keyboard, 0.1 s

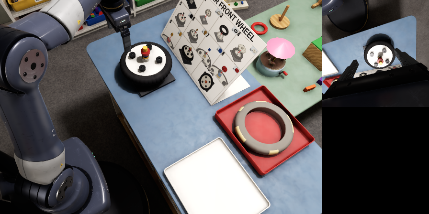R -133 587 574, -1 100 0, -51 0 86, 110. Base. Camera 843, 0 88 47, 100 0 0

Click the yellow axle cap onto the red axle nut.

esc
